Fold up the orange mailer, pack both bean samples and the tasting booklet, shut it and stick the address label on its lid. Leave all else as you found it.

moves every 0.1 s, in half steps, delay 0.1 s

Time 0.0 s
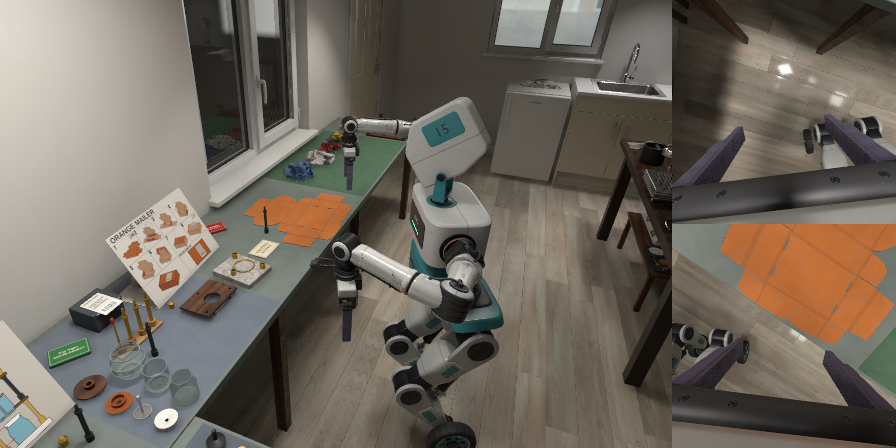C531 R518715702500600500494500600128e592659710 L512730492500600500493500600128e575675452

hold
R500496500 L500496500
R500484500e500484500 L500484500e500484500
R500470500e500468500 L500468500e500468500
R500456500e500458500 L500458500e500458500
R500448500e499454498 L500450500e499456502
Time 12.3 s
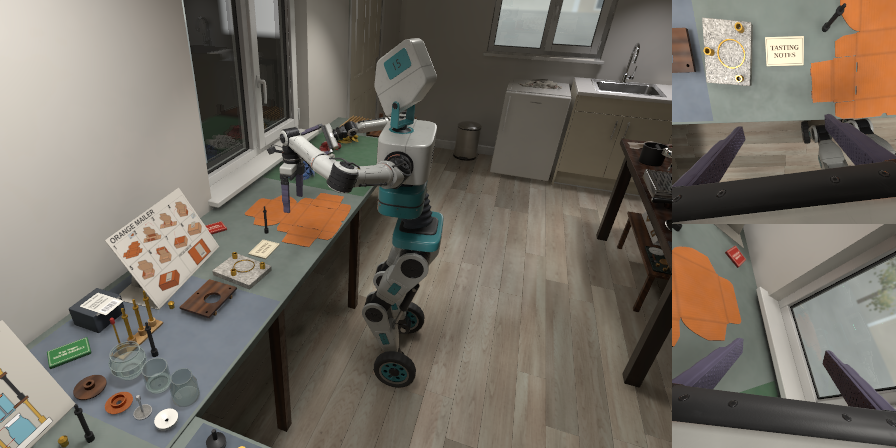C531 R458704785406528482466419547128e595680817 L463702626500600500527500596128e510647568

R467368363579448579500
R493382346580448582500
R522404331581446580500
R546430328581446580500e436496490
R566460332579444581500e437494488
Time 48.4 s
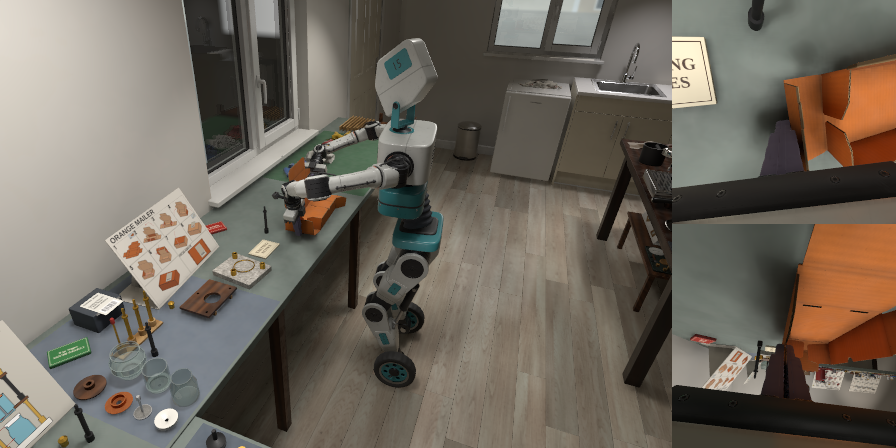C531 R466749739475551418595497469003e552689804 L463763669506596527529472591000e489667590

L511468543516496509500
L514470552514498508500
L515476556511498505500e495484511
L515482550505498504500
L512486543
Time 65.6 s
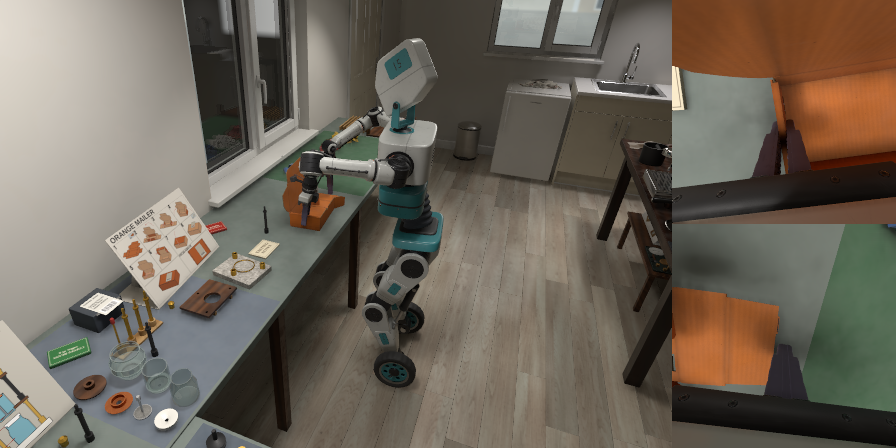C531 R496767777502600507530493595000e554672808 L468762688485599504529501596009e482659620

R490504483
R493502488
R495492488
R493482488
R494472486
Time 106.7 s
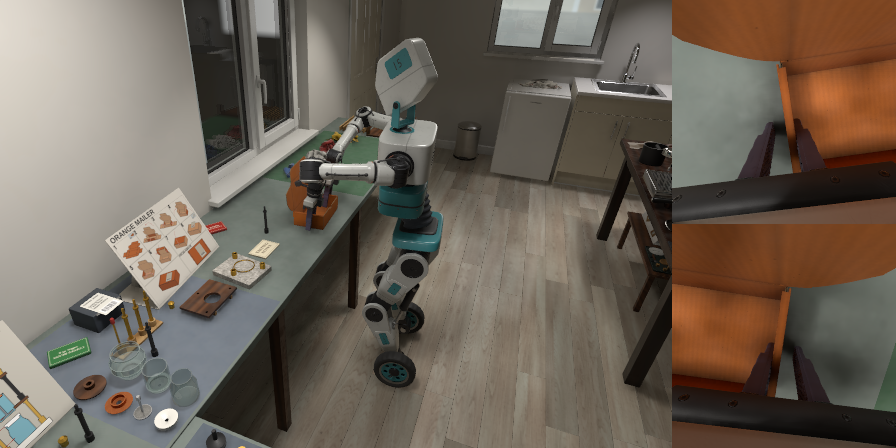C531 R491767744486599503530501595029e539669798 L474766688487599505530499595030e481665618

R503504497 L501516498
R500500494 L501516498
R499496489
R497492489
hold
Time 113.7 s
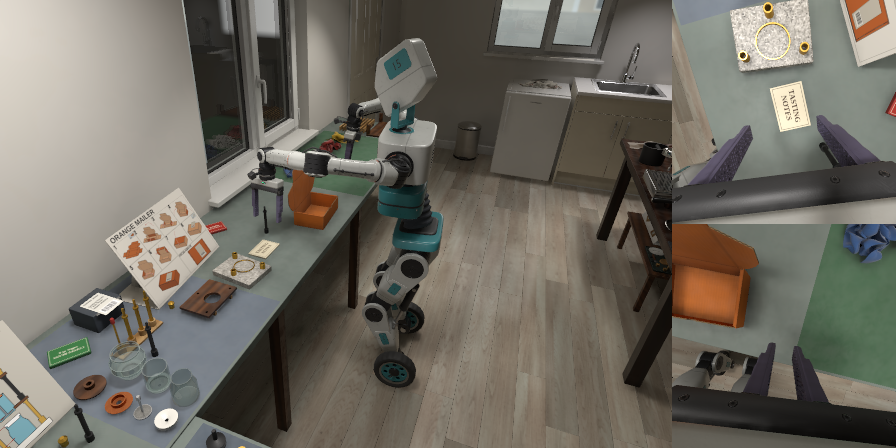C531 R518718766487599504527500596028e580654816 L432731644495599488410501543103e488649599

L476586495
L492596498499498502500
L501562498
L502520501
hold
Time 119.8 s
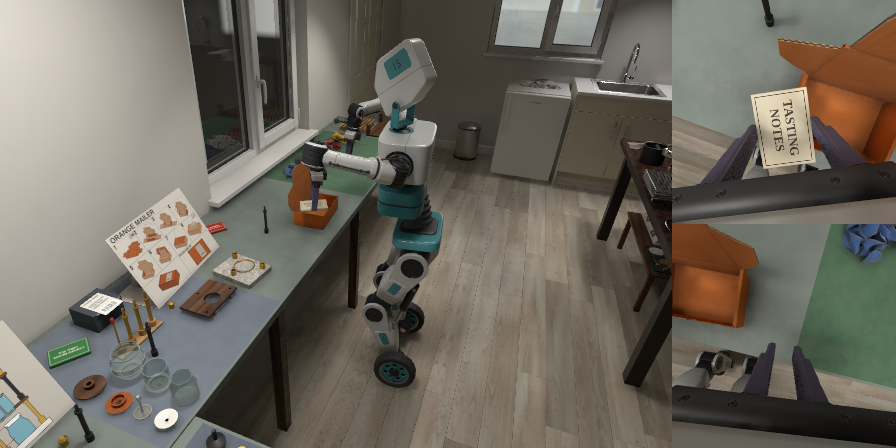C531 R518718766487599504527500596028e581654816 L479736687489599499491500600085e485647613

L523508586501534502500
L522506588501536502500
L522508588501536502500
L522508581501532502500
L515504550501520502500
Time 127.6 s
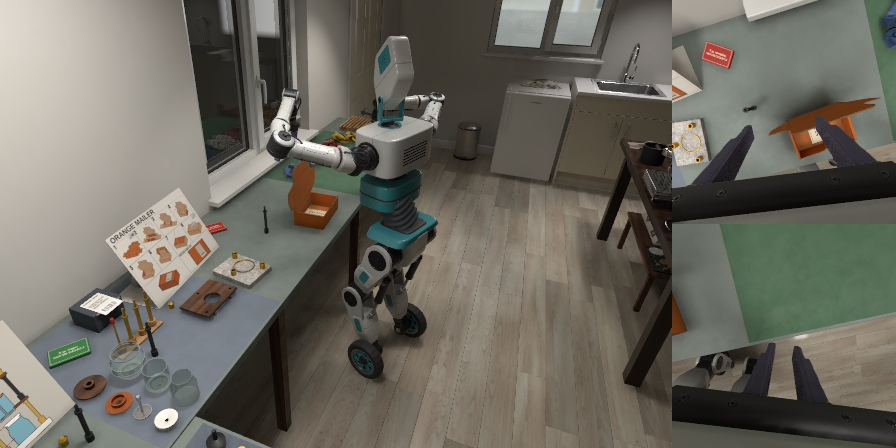C531 R550718796490599509567500574028e629653812 L445684701485599508546500589099e454642625

L390500478502466507500e499506496
L390504476502468509500e498506501
L394512478502466509500
L396524478501466511500
L400540479500466515500
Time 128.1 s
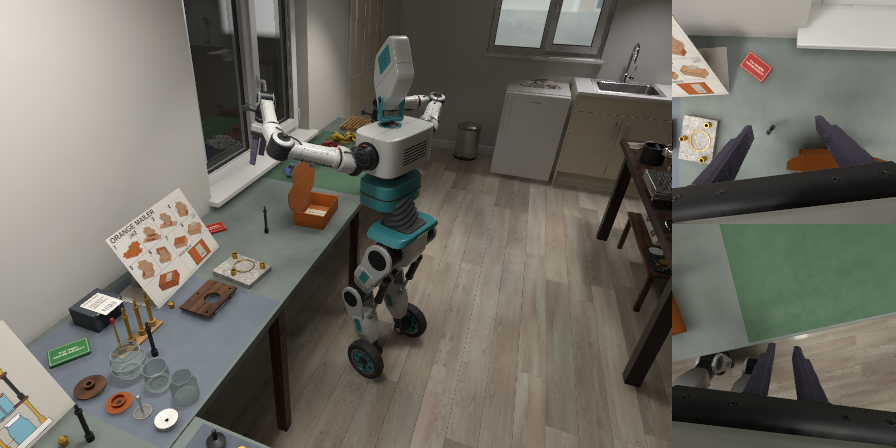C531 R550718796490599509567500574028e629653812 L415686694477597503515500599099e454644624

L406552481497466516497
L411560483497468516500
L416568482497468518500
L418572482497468518500
L420572483497468516497e489514532
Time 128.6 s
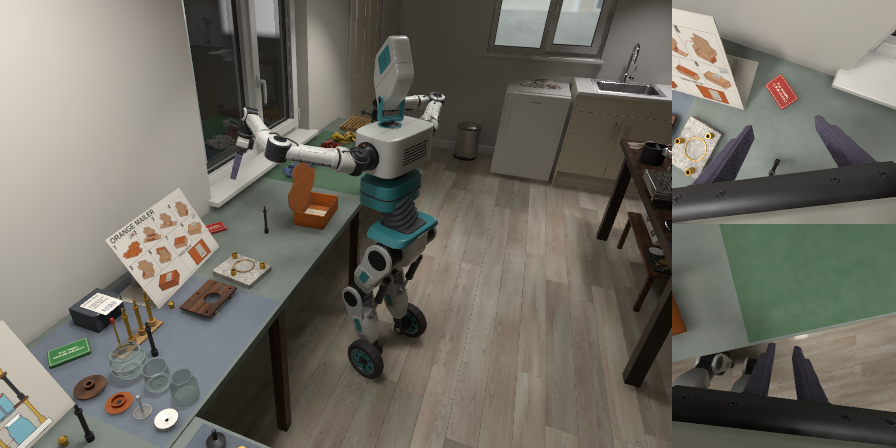C531 R550718796490599509567500574028e629653812 L390702688465593491483503599096e451648629

L418570482497468516500
L418570482497468518500
L421572483497468518500
L427576485497470516500
L443586488499478512500
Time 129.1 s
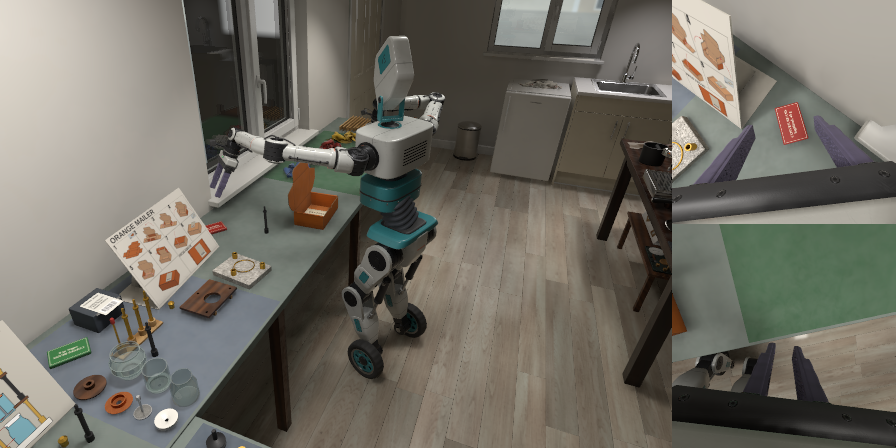C531 R550718796490599509567500574028e629653812 L369722683458587476454502589095e447654641

L460596493499486510500
L478602498
L493598502
L499562504
L501520502
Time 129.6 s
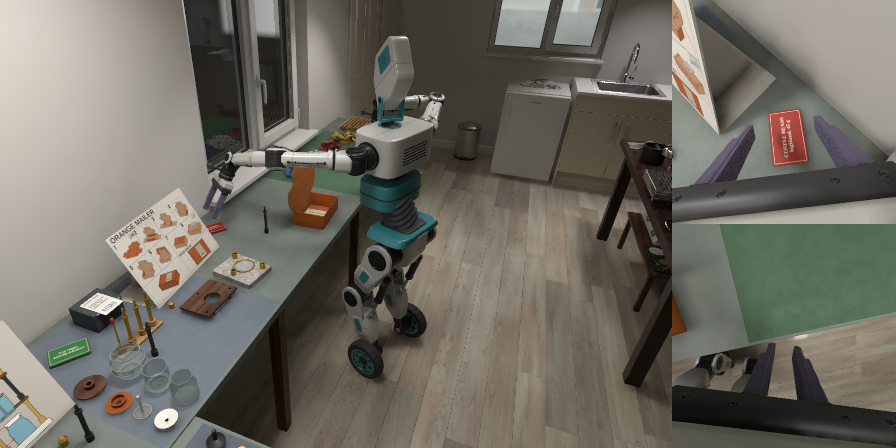C531 R550718796490599509567500574028e629653812 L361748681456585471445501584095e445669653

hold
hold
L498532499
L496560499
L496566499
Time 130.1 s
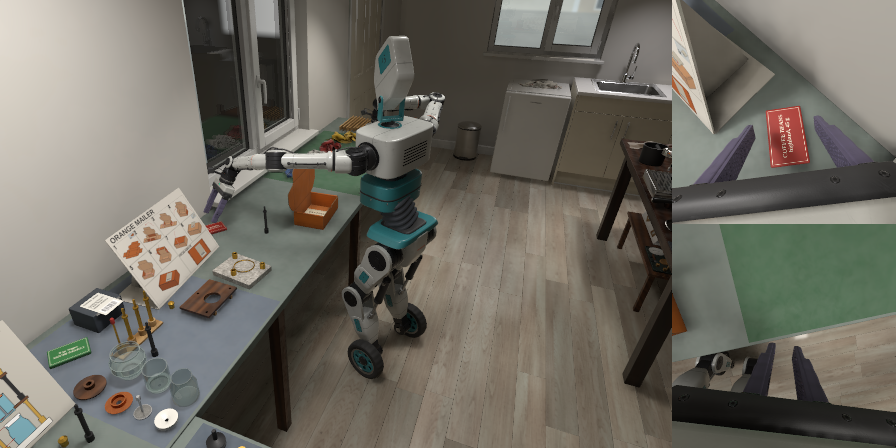C531 R550718796490599509567500574028e629653812 L361753681456585471446500584095e445670654

L496558499
L500550500
L500542500
L500524500
hold
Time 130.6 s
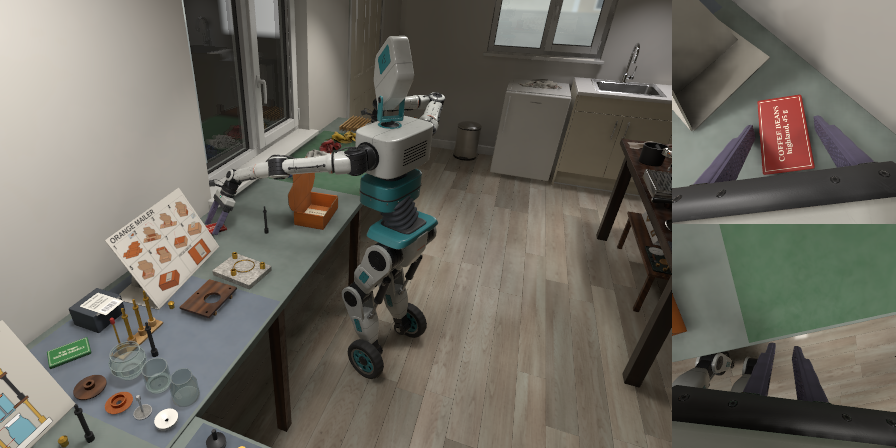C531 R550718796490599509567500574028e629653812 L361766681455585471446500584094e447679659

L501506498500500500495
hold
hold
L501506498501500498495
hold
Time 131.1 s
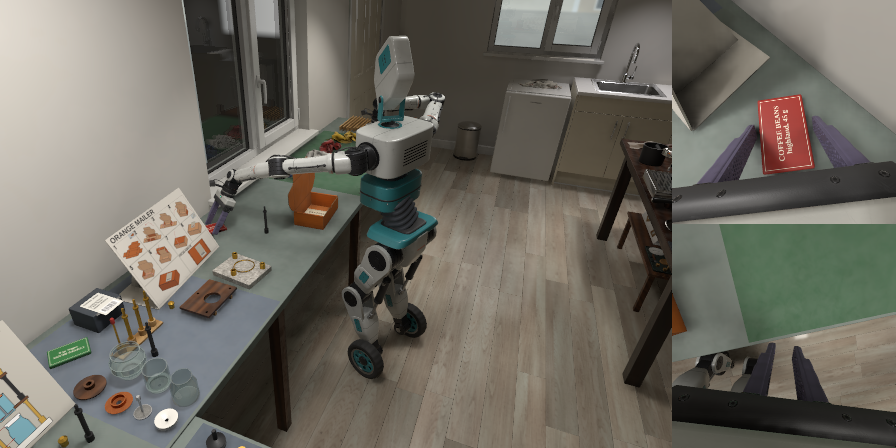C531 R551718796490599509567500574028e629653812 L361766681455585471446500584087e447680659

L501506498500500500495
hold
L499506498500500500495
hold
L498506499500500500495
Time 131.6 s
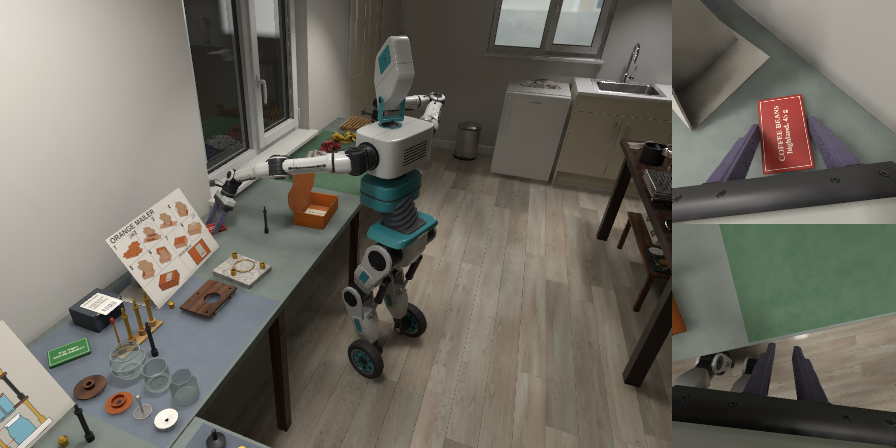C531 R551718796490599509567500574028e629653812 L361766681455585471446500584077e447680659

hold
L501506498500500500495
hold
hold
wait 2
L500462500
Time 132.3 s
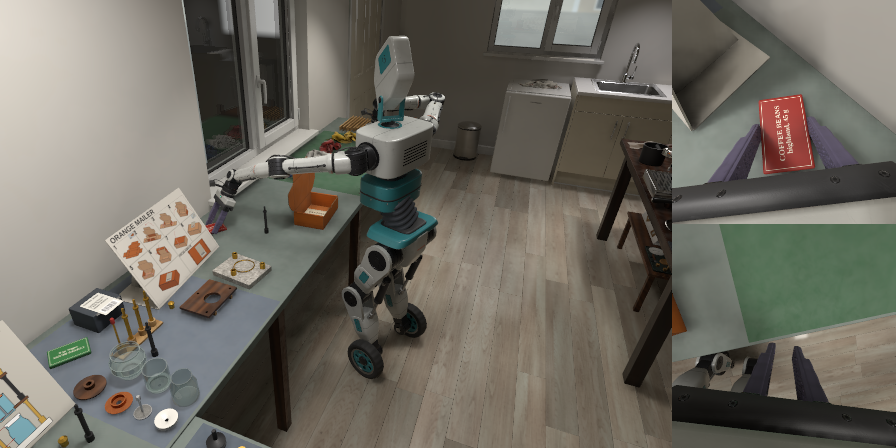C531 R550718796490599509567500574028e629653812 L361766681455585471446500584074e447680659

L502418501
L504392501501500498505
L505392504
L507394504e499444481
L513398504e505442476
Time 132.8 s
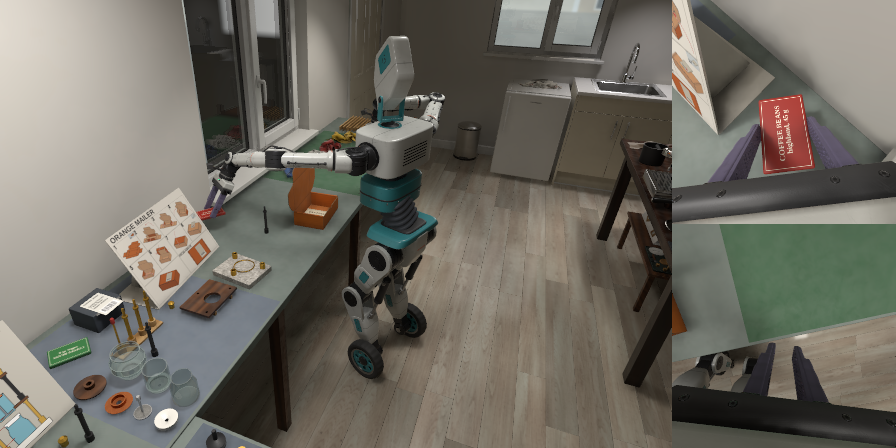C531 R550718796490599509567500574028e629653812 L362743682456585472446500584074e445668652

L527404506501508496500
L543410510500518492500
L558420515501526488500
L570428516503530484500
L576430518503530484500
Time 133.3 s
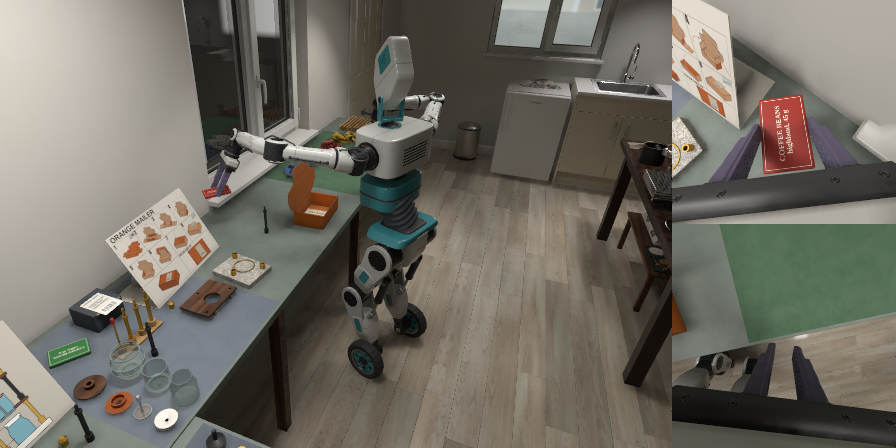C531 R550718796490599509567500574028e629653812 L373718684457588480460501591074e447654640

L578432518503530484500
L578432518503532484500
L578432518503532484500
L580432519503530484500
L582432520503530484500
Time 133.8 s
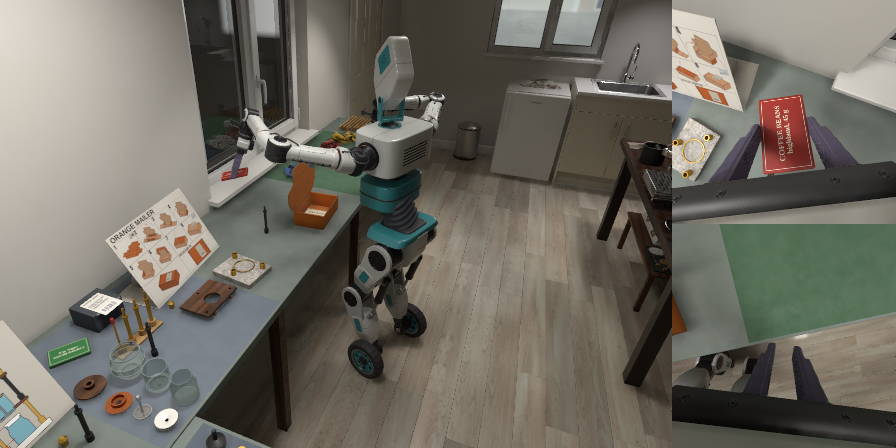C531 R550718796490599509567500574028e629653812 L397697690466594495492502600074e452647627

L584440520503532484500
L589450522503534484500e510482488
L596464522501534490500e510482488
L599476525499532496500
L601488525501532498500
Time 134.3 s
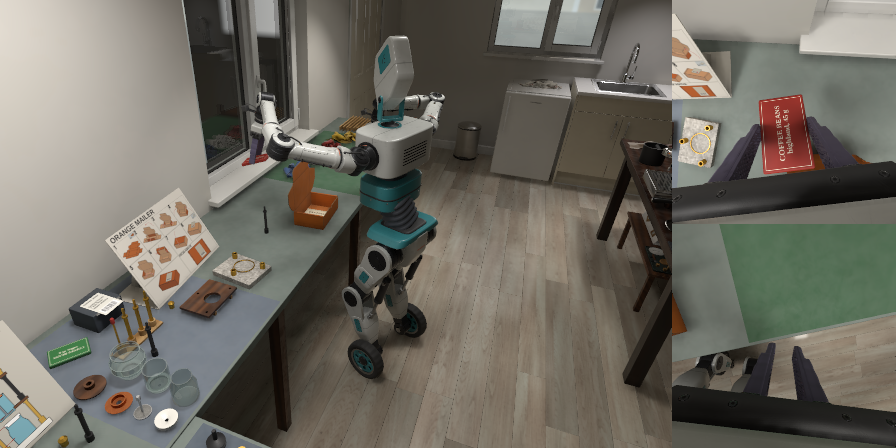C531 R550718796490599509567500574028e629653812 L422684696475597505523501597074e454643623

L603496526501532498500
L603500524501532498500
L605500526501532498500
L605500526501532498500e504482507
L605502526501532498500e504476514
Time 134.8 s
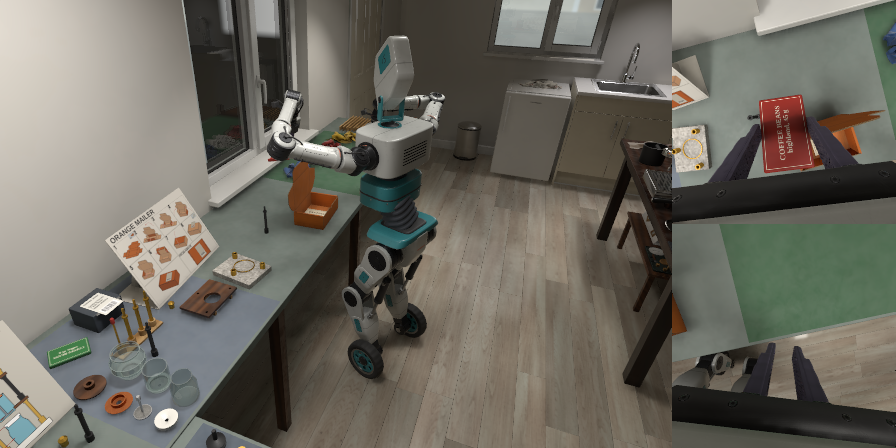C531 R550718796490599509567500574028e629653812 L447684702477597512548501588074e455642623

L605500526501532498500e502476521
L597500524501530498500e501478525
L561502513501520498500e501486517
L523502507
L503500503
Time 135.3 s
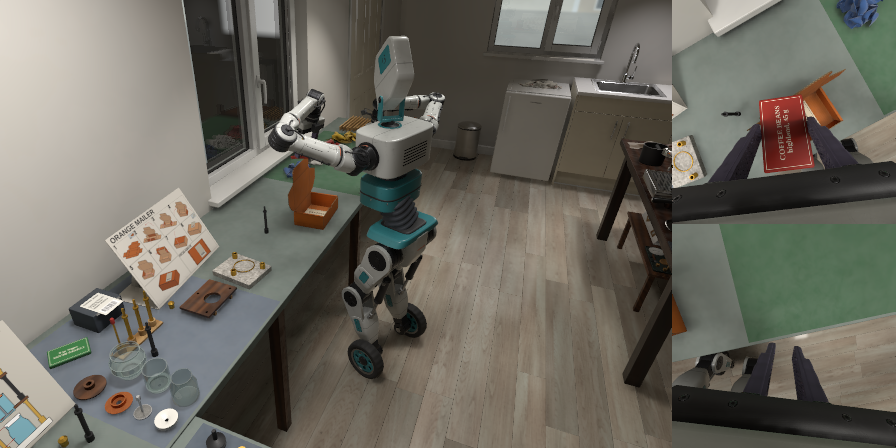C531 R550718796490599509567500574028e629653812 L469684707480596517567501574074e456636627

hold
hold
hold
B498500504
B493500515
B486500530
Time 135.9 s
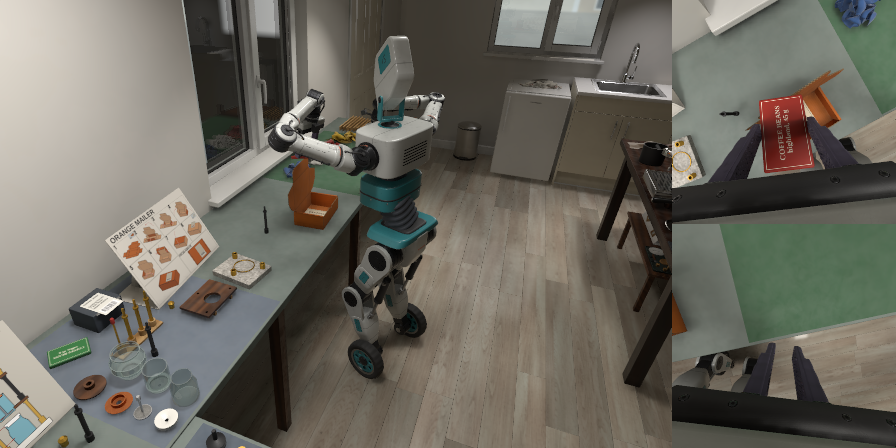C531 R550718795490599509566500575028e627653812 L469684706481597517567500575074e458636625

R499498498 L501500496 B479499544
B474499556
L501498496 B470498564
B468498568
B467498569
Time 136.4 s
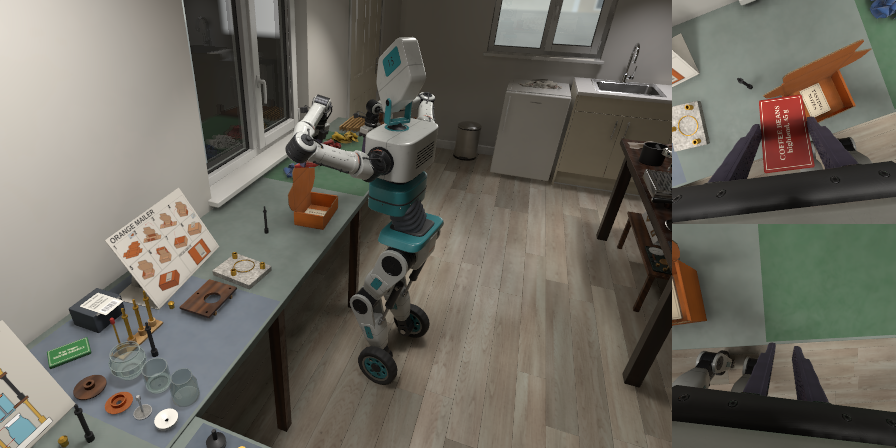C531 R540718783489599507553500585028e614653812 L476684681478597514553500585074e478637600

R500500500 B469498566
B473498559
B478499549
B484499536
L499500502 B491500520
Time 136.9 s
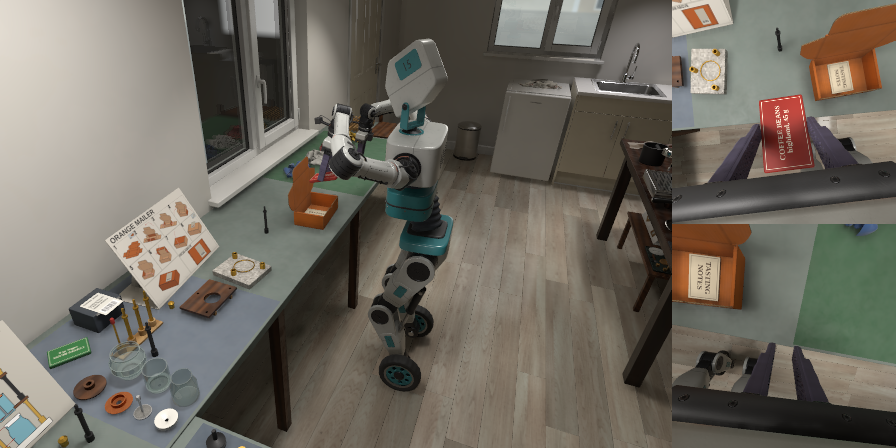C531 R531718762487599504530500595028e595653809 L495684647475596508530500595074e519637568

R501502502 L499500504
L496502505
hold
hold
hold
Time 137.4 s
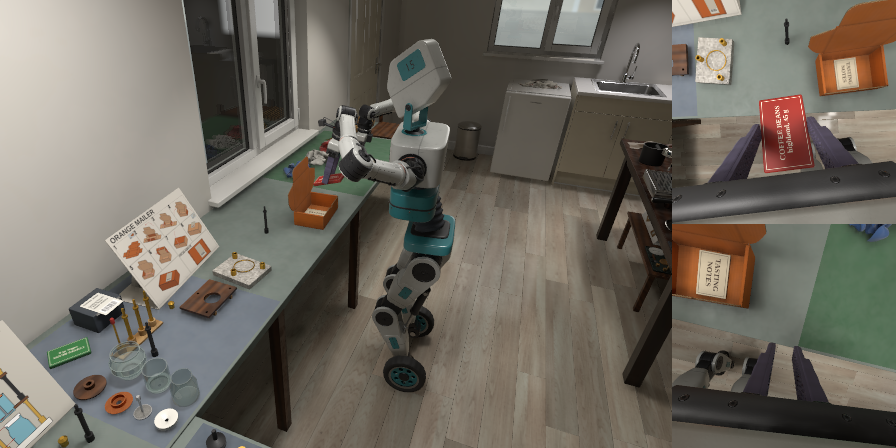C531 R531718760487599504528500596028e594653809 L496684645475597507528500596074e520636567

L496526534
L491552568
L489562580
L489560580
L490560578502502501500e460496574
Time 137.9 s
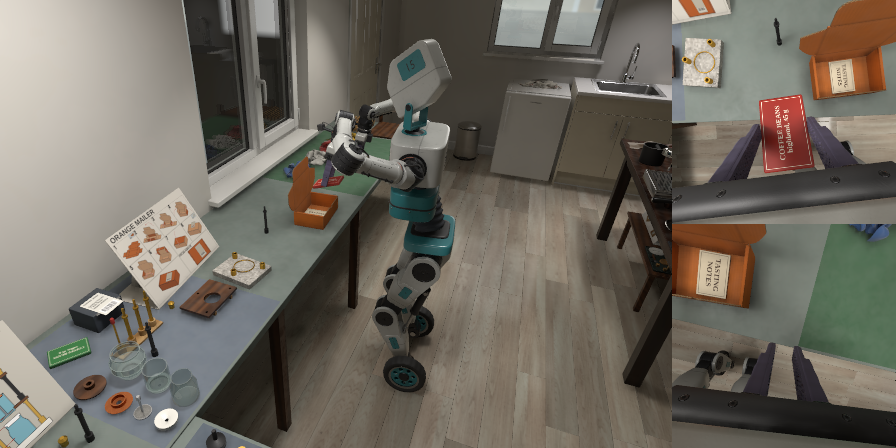C531 R531718760487599504528500596028e594653809 L494695659475597506528501596074e510635582

L491560581e463498577
L491560581e466506580
L489562580e468514580
L489560580e471520579
L489560580502502501500e476522583
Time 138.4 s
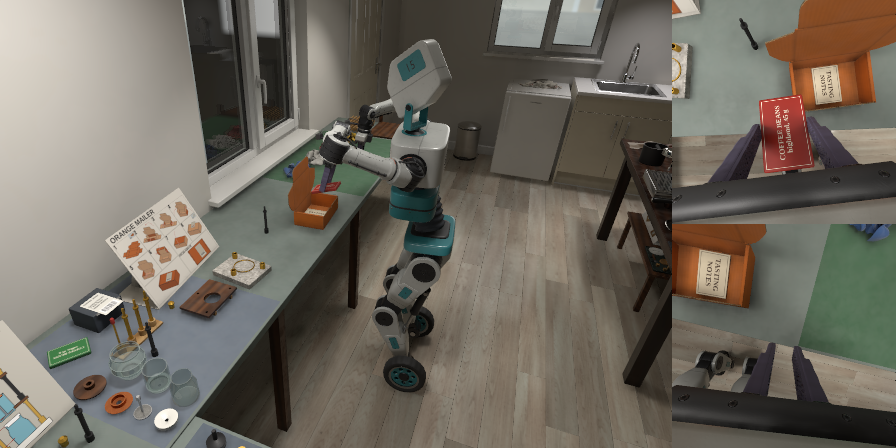C531 R531718760487599504528500596028e594653809 L492710678476597506528501596074e502636600

L489560580
L489560580
L489560580
L488560578
L489560580
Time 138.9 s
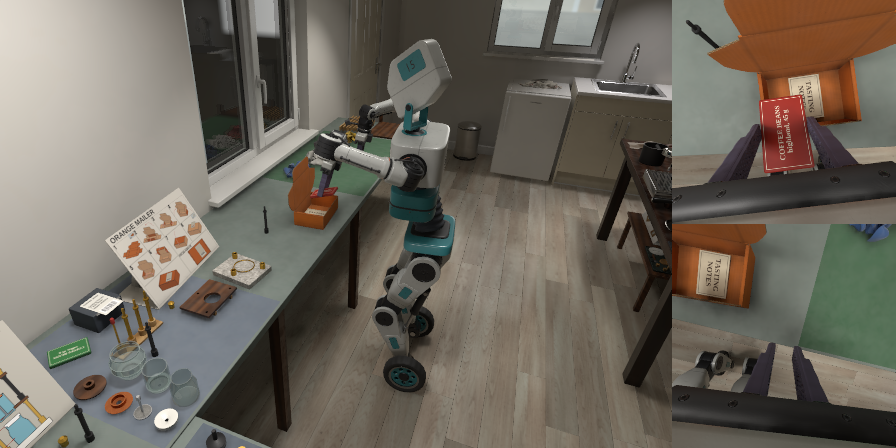C531 R531718760487599504528500596028e594653809 L489727700476597507529501596074e497644623

L491556574
L493534546
L496512515
L498500499502502501500
hold
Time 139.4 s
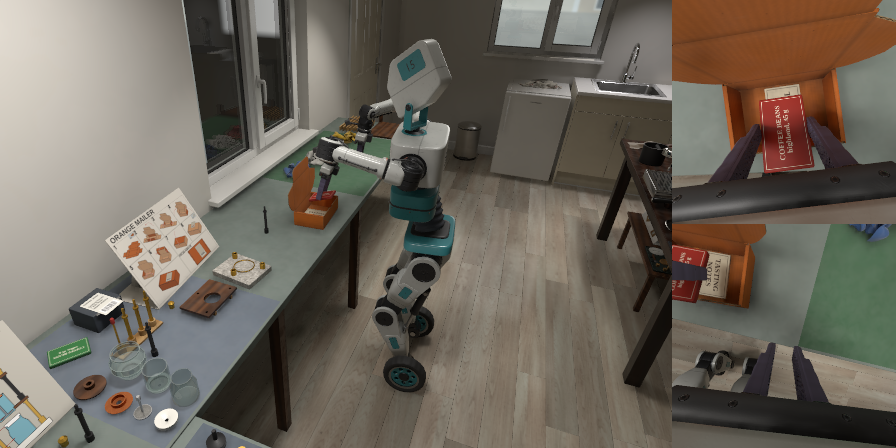C531 R531718760487599504528500596028e594653809 L487738715475597507529500596074e497652638

hold
hold
hold
L479522508502500507500
L458546515505500512500
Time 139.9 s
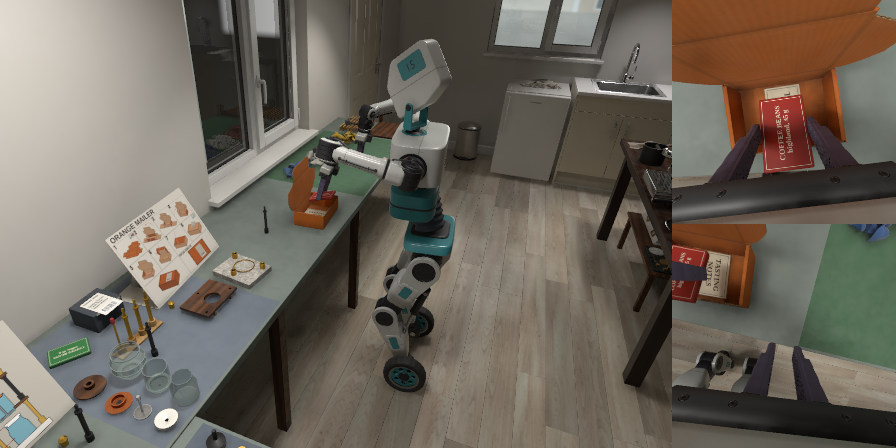C531 R531718760487599504528500596028e594653809 L486739715475596508530500595074e497652638

L460558515505500512500
L470562510505500512500
L484566506503500511500
L495568503504500509500
L498556501502500507500
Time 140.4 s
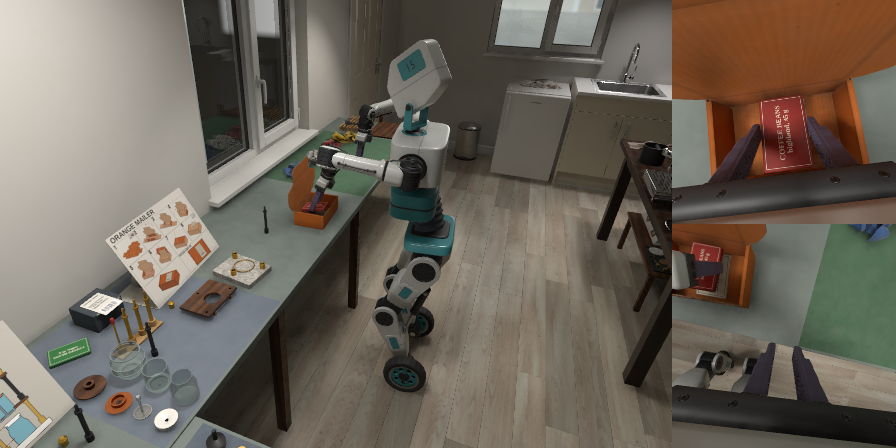C531 R531718760487599504528500596028e594653809 L478758718464593511530500595074e497663643

L500542500
L500522500
L502510499501500498515
hold
hold
hold
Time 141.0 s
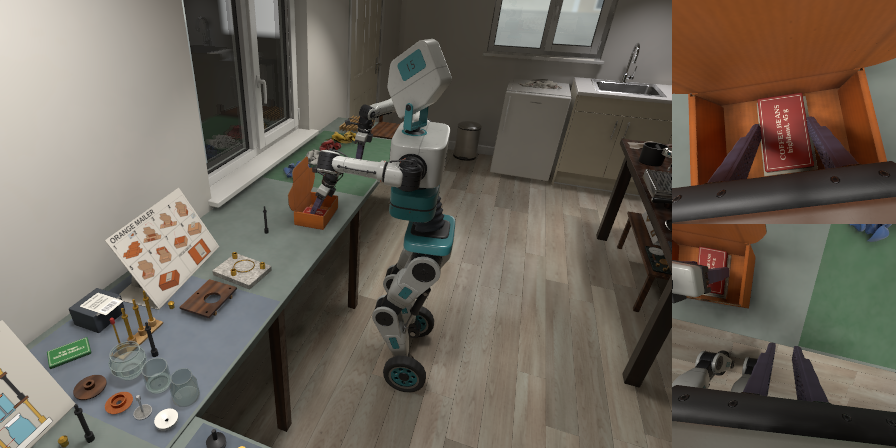C531 R531718760487599504528500596028e594653809 L478763718462592512530500595074e497666644

hold
L498498499500500500500
L500498500
hold
hold
L509456496e500464494
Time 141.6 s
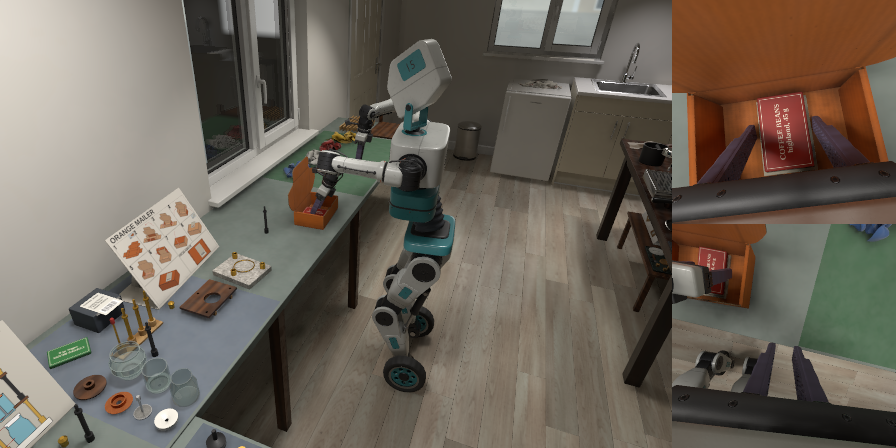C531 R531718760487599504528500596028e594653809 L478763718463592512530500595089e497666644

L517412492
L520396487
L519404476
L518416453497500495500
L518430430496500493500
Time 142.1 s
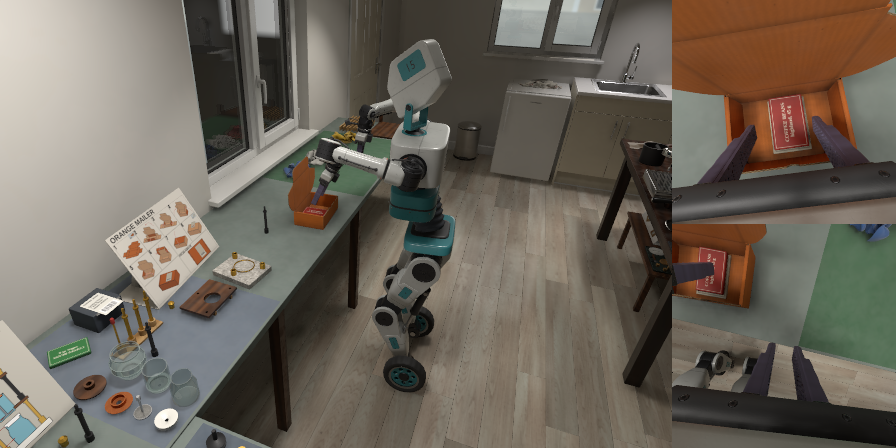C531 R531718760487599504528500596028e594653809 L482741714463592512530500595089e497652638

L516442415498498493500
L516450409498498493500
L517454407496498493500
L515454404496500493500
L515454404496500491500e521474400
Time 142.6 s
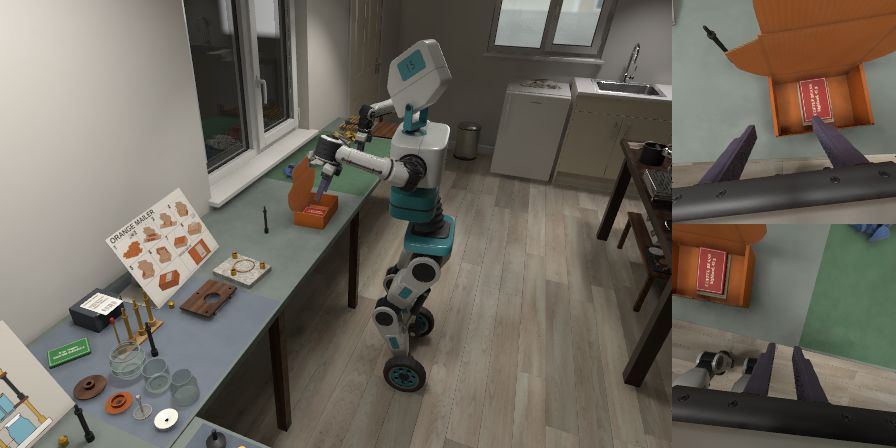C531 R531718760487599504528500596028e594653809 L487726690468594510529499596089e497642614

L515454404496498491503
L515454406496498493500
L515454406496498493500
L515454404496498493500
L515454404496500493504
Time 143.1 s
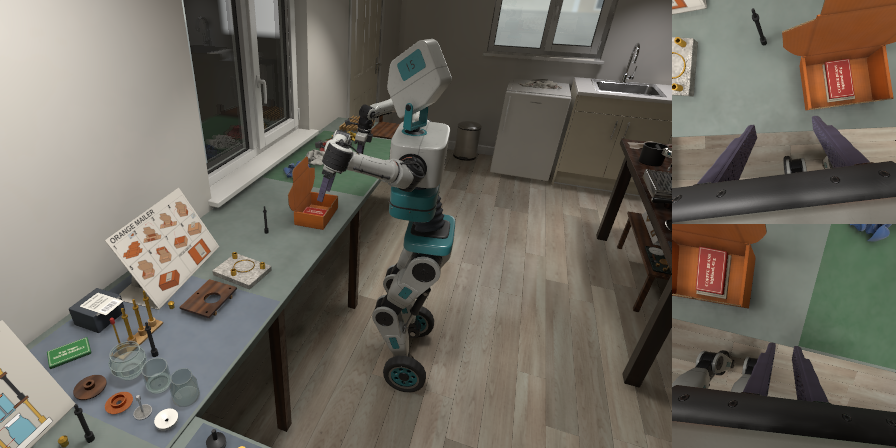C531 R531718760487599504528500596028e594653809 L492712664474596509529499596092e505638587

L515454404496500491500
L515458413496498493500e553514426
L509474446495498494500e533504459
L503492482
L499500498
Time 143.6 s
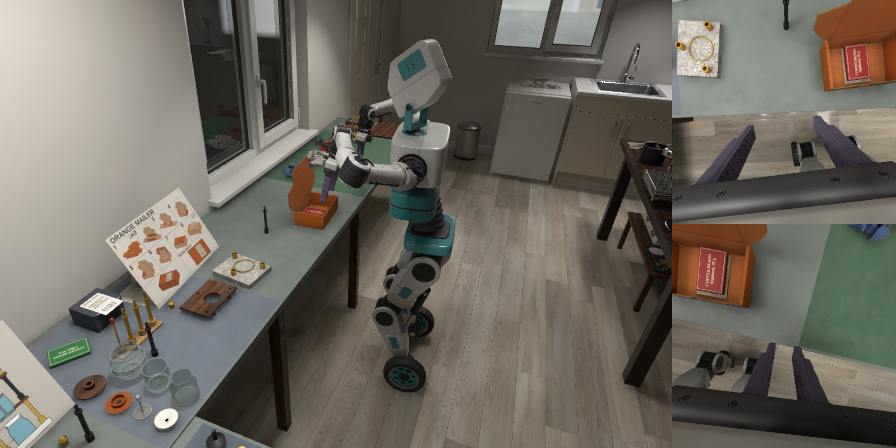C531 R531718760487599504528500596028e594653809 L495703644480598507528499596093e519641566

hold
hold
hold
B499500503
B495500511
B488500523
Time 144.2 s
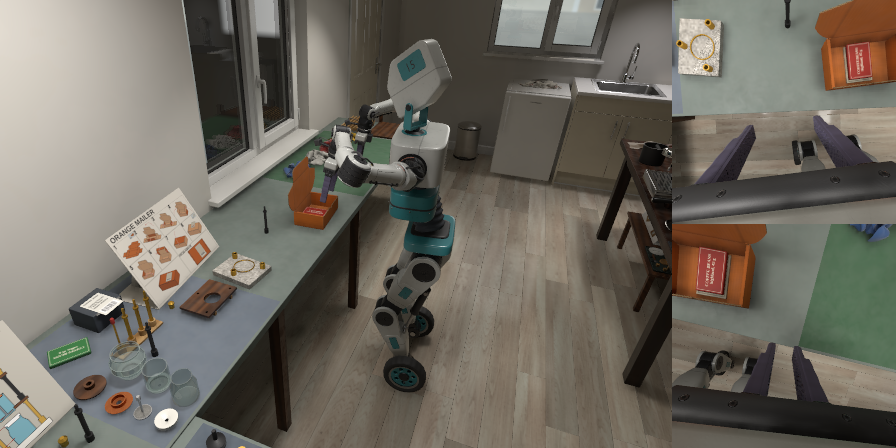C531 R530718759487599504527500596028e593653808 L496703644480598506527500596093e521641565

L503500497 B481499536
R501498498 B475499547
B471499557
R501500498 L501498498 B467498564
R501500498 B464497570
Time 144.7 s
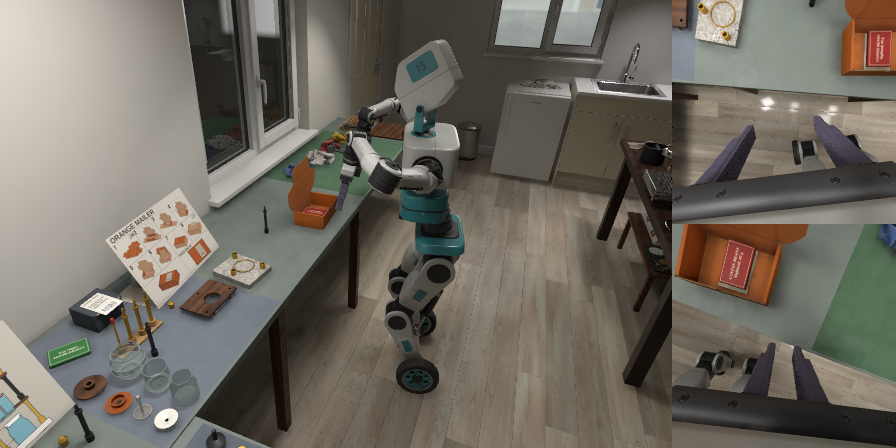C531 R529718744487599501510500599028e581653802 L514703624479598502510500599093e556641549

B462497573
B462498575
B462498574
B463497572
B466497567
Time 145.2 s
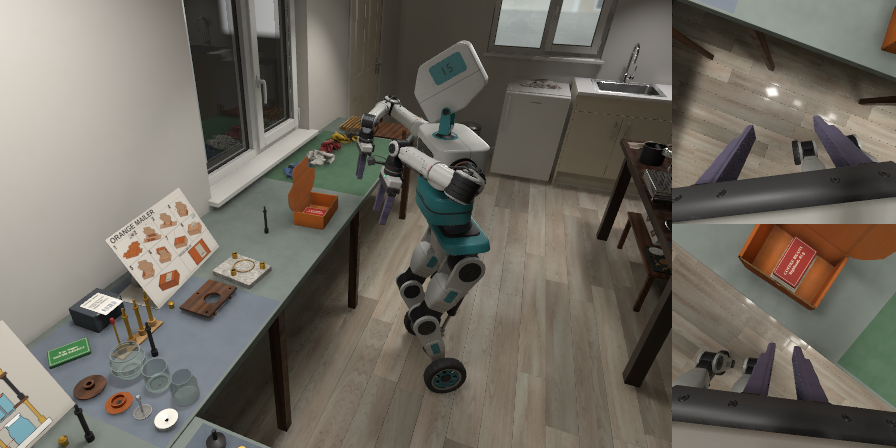C531 R531718720487599498485500599028e568653791 L548703600479598497485500599093e602641539

L499500502 B470498560
B474499551
B479499541
R499500502 B485500530
L498500501 B491500517
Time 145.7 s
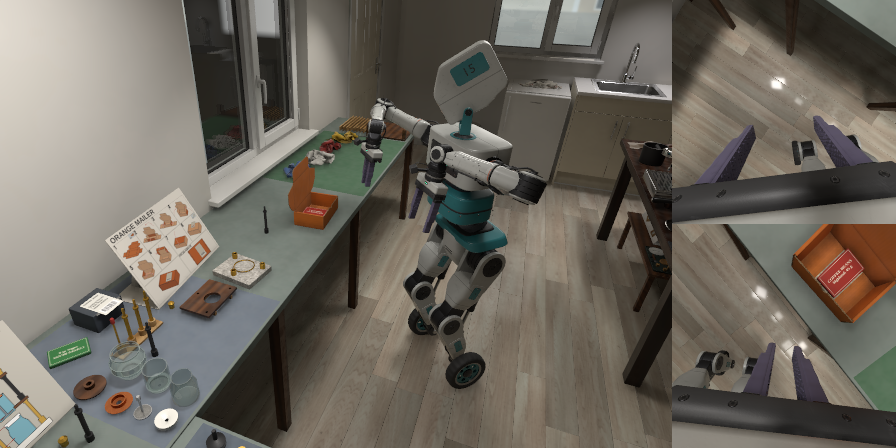C531 R538718702488599495464500593028e559653779 L581703589480598493464500593093e647641541

L496502501 B498500507
R499500502 B504500505
B510500511
B516500520
R499502498 B522501529
